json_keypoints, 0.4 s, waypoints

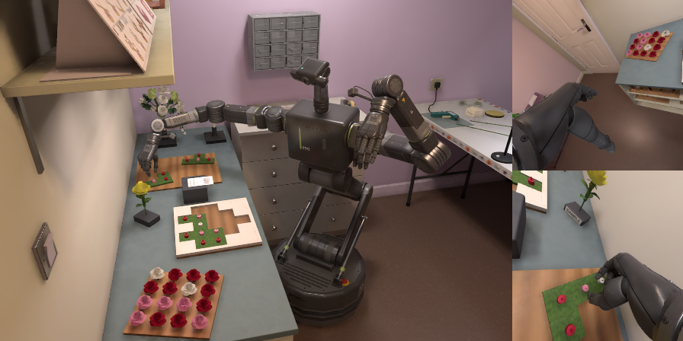R 445 -690 75, 0 0 -100, 99 16 0, 17, tips 15 24 125, 15 70 126, 6 43 74, -10 40 66, -22 39 60. L 453 328 421, 0 0 -100, -100 0 0, 96, tips 15 12 123, 21 -106 124, 4 -106 125, -13 -107 122, -28 -104 102. Base. Camera 1548 667 973, -73 -50 -48, -55 83 -3
{"right": {"points": [445.8, -690.5, 194.6, 426.9, -693.3, 74.7, 463.6, -687.3, 74.6], "thumb": [15.4, 24.5, 124.6], "index": [14.8, 70.1, 125.6], "middle": [6.5, 43.3, 74.3], "ring": [-10.1, 40.0, 65.7], "little": [-21.5, 38.7, 59.8]}, "left": {"points": [453.4, 328.1, 540.8, 395.4, 328.3, 420.8, 511.4, 328.4, 420.7], "thumb": [15.0, 12.0, 123.1], "index": [21.1, -105.7, 124.2], "middle": [4.0, -106.2, 125.3], "ring": [-12.5, -106.9, 121.5], "little": [-28.1, -104.4, 102.2]}, "base": [0.0, 0.0, 0.000]}

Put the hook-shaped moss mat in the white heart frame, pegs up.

{"right": {"points": [444.0, -688.0, 169.7, 425.9, -690.3, 49.6, 462.6, -684.5, 49.8], "thumb": [15.3, 24.7, 124.5], "index": [14.7, 69.5, 125.6], "middle": [6.4, 43.4, 74.6], "ring": [-10.1, 40.1, 65.8], "little": [-21.3, 38.6, 59.8]}, "left": {"points": [453.3, 328.5, 540.7, 395.4, 328.6, 420.6, 511.4, 328.7, 420.7]}}
